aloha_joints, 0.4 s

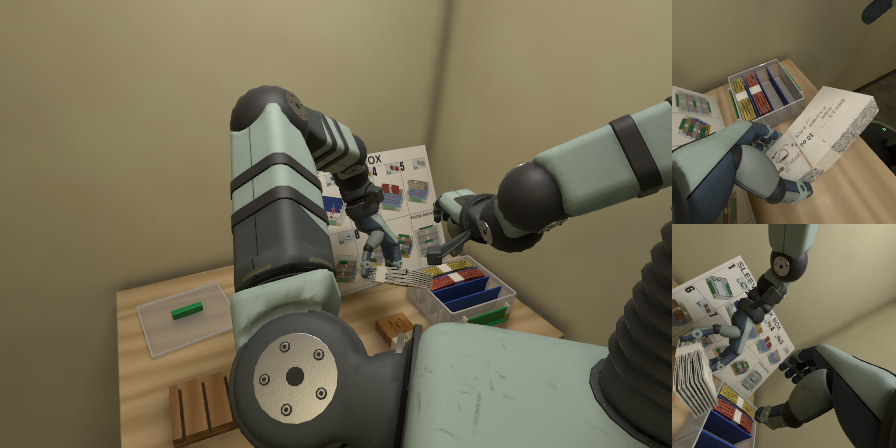R joints 146 -8 67 116 60 24 11, 464 98 252, 48 3 -88, 80 39 45, 53, tips 12 6 105, 18 72 105, 3 72 106, -10 72 103. L joints 125 26 27 79 25 -61 -56, 491 205 128, -64 -2 -77, -57 68 46, 57, tips 12 -7 105, 18 -76 105, 3 -77 105, -10 -77 102. Torso joints 643. Base. Camera -138 148 584, 85 19 -49, 24 -97 3
[2.182, 0.460, 0.470, 1.376, 0.435, -1.061, -0.969, 0.70, 0.012, -0.007, 0.105, 0.018, -0.076, 0.105, 0.003, -0.077, 0.105, -0.010, -0.077, 0.102, 2.548, -0.146, 1.168, 2.023, 1.041, 0.422, 0.186, 0.66, 0.012, 0.006, 0.105, 0.018, 0.072, 0.105, 0.003, 0.072, 0.106, -0.010, 0.072, 0.103, 0.643, 0.000, 0.000, 0.000]

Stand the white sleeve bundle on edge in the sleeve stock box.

[2.167, 0.317, 0.549, 1.235, 0.663, -1.184, -0.542, 0.52, 0.012, -0.028, 0.102, 0.018, -0.065, 0.105, 0.004, -0.072, 0.105, -0.010, -0.074, 0.102, 2.548, -0.147, 1.168, 2.023, 1.041, 0.422, 0.186, 0.66, 0.012, 0.006, 0.105, 0.018, 0.072, 0.105, 0.003, 0.072, 0.106, -0.010, 0.072, 0.103, 0.643, 0.000, 0.000, 0.000]
